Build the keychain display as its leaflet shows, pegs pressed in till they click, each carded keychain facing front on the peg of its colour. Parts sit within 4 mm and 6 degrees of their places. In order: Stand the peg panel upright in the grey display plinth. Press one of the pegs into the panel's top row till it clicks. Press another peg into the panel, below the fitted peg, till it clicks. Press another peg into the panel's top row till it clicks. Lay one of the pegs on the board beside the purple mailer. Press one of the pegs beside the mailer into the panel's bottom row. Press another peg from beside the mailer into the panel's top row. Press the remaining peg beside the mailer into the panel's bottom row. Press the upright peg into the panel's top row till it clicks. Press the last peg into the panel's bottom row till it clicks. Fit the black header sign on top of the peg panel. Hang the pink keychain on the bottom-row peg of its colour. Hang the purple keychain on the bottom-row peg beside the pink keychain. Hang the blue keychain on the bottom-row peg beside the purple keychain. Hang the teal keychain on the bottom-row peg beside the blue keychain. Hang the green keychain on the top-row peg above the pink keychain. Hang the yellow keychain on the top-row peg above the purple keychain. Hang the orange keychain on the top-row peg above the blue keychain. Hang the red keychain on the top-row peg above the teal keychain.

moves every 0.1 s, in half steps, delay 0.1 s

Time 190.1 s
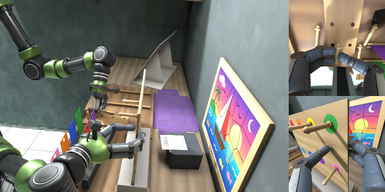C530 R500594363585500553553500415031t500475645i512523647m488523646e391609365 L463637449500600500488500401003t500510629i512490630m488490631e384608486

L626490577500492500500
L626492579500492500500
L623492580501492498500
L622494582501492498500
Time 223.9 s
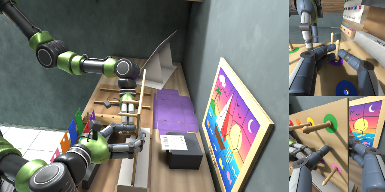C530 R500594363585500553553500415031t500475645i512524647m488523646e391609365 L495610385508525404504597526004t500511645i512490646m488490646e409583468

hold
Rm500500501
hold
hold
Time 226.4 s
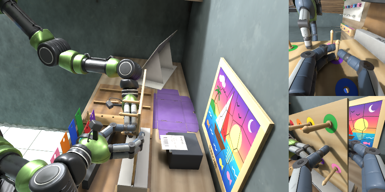C530 R500594363584500553553500416027t500475645i512520645m488520646e391609365 L497611385508526404504596526002t500509644i512490646m488491646e411580467

Ri500499500m500499500
Ri500500501 Lt500489495i500509496m500509496
Rm500500501 L496496503t500501500i500501500m500501500
Ri500500501m500500501 L495496504t500501500i500499500m500499500
Ri500501500m500500501 L495496509t500502500i500497500m500497500
Rm500501500 L488494530502500501500t500502500i500496500m500496500
Ri500501500 L480490562505500498500
Ri500502500m500502500 L469498599520500497500i500497500m500497500
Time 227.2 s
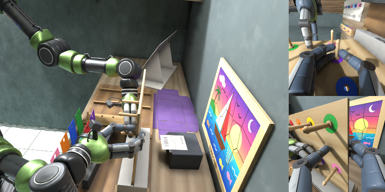C530 R500594363585500553553500415029t500475645i512521647m488521647e391609365 L496610386509526404504596526008t500513644i512488646m488488646e410581468

L463512628539500496500t500502500i500498500m500497500
L464528647556500496500t500503501i500498500
L473538656566500495500t500503501
L483542659571500495500
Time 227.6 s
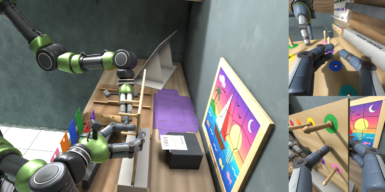C530 R500594363585500553553500415030t500475645i512523647m488523647e390609365 L492612403510541409506591541013t500515644i512485646m488485646e405590474

L489544660574500494500m500499501
L492544662575498495500t500501500
L492544662575498495500
L491540661575498495500
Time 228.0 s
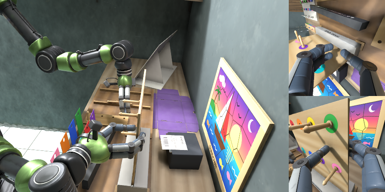C530 R500594363585500553553500415030t500475645i512523647m488523647e391609365 L490620429512572431508568573016t500517645i512484646m488484647e403593478

L488538662577498496500
L483536661576496498500
L481530662578496499500
L479534643570494501500
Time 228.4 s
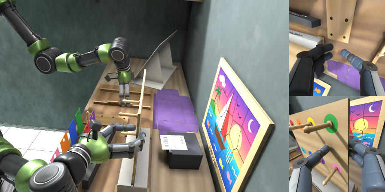C530 R500594363585500553553500415030t500475645i512523647m488523647e391609365 L489627454515592465508534594017t500517645i512484646m488483647e400596480

L485544608554496502500
L492544566533496502500
L498534533
L500516513507500499500
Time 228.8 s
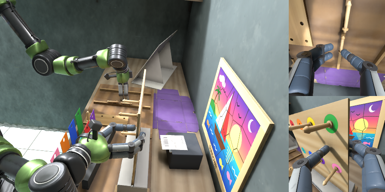C530 R500594363585500553553500415030t500475645i512523647m488523647e391609365 L487633474515599496506503600017t500517645i512484646m488483647e397599481

hold
hold
hold
L499510502501500503500m500501499
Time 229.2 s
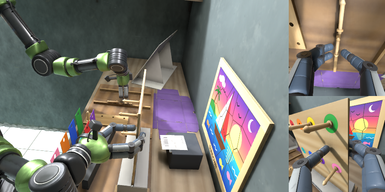C530 R500594363585500553553500415030t500475645i512523647m488523647e391609365 L487635476515599499506500600017t500517645i512484646m488483647e396599481

L501520503t500497499i500502500m500504499
L504526502t500501500i500499500m500501499
L502524501t500496499i500503499m500503499
L502516501t500500501i500500501m500499501
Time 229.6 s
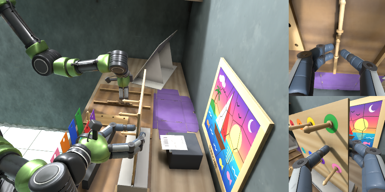C530 R500594363585500553553500415030t500475645i512523647m488523647e391609365 L487638476514599499506500600014t500516645i512485646m488486646e397599481

Lt500500501i500500501m500499501
hold
hold
hold
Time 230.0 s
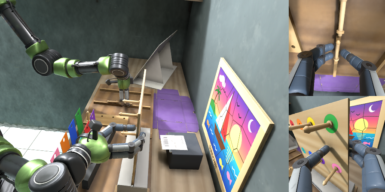C530 R500594363585500553553500415030t500475645i512523647m488523647e391609365 L488640476514599499506500600015t500516646i512484647m488485647e397599481

L497498501499498502500t500495500i500506500m500505500
hold
Lt500495500i500506500m500506500
Lt500495500i500506500m500506500
Lt500499499i500502499m500501499
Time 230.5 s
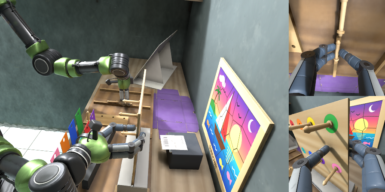C530 R500594363585500553553500415030t500475645i512523647m488523647e391609365 L488640476513599499505500600006t500512646i512489647m488489647e397598481

Lt500496498i500504498m500503498
Lt500493496i500506497m500505497
L498498504i500505498
L497490501
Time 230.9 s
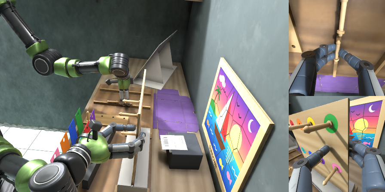C530 R500594363585500553553500415030t500475645i512523647m488523647e391609365 L488640476513599499505500600004t500511645i512490647m488490646e397598481

L498482499t500494498
L501462485491502500500i500506498
L506446464480502499500
L512432431461504497500
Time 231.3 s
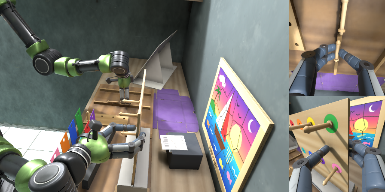C530 R500594363585500553553500415030t500475645i512523647m488523647e391609365 L488637475513599497505502600004t500511645i512490647m488490646e398598481

L516428399445504497500
L518424378432506495500
L517422368427506497500
L513416366426506499500
